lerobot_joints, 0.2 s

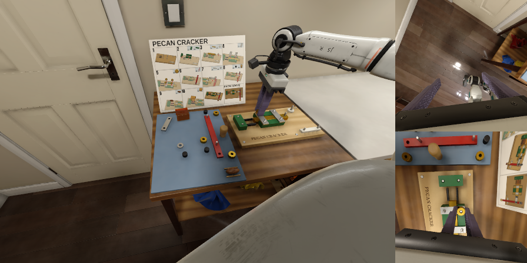R joints 115 75 -117 87 -83 88 130, 439 -504 59, 0 0 -100, 87 -50 0, 24. L joints 146 73 -123 117 113 -102 62, 347 350 190, 0 0 -100, 33 -94 0, 128. Torso joints 318. Base. Head -29 46. Camera 140 -39 438, 61 -34 -72, -49 -87 0
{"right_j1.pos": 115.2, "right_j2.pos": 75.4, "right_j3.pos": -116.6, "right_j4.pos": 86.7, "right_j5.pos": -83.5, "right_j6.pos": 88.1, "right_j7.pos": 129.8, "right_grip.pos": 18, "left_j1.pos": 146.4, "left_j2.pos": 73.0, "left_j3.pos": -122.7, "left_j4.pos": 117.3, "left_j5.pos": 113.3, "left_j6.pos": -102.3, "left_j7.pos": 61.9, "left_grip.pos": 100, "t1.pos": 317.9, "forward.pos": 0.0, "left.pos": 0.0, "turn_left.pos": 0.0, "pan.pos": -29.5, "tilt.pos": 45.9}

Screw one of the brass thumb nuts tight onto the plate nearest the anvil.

{"right_j1.pos": 114.8, "right_j2.pos": 75.4, "right_j3.pos": -116.1, "right_j4.pos": 86.5, "right_j5.pos": -83.6, "right_j6.pos": 88.2, "right_j7.pos": 139.1, "right_grip.pos": 30, "left_j1.pos": 146.4, "left_j2.pos": 72.9, "left_j3.pos": -122.7, "left_j4.pos": 117.3, "left_j5.pos": 113.3, "left_j6.pos": -102.3, "left_j7.pos": 61.9, "left_grip.pos": 100, "t1.pos": 318.0, "forward.pos": 0.0, "left.pos": 0.0, "turn_left.pos": 0.0, "pan.pos": -29.5, "tilt.pos": 45.9}
